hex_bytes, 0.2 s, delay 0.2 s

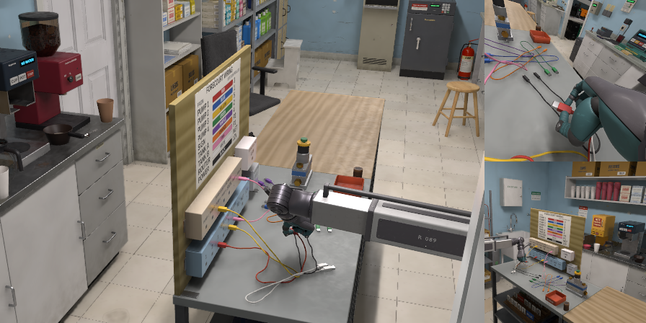R 184 942 1597, -17 94 29, 90 3 44, 0, tips 18 36 104, 19 59 104, 7 33 70, -8 28 64, -17 31 57. Base. Camera 1028, 1 40 92, 100 -2 0

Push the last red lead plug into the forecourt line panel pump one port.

76B5F86FF8768326FAFFF8028337E18077DD7DD800800800800800800800800800800800800
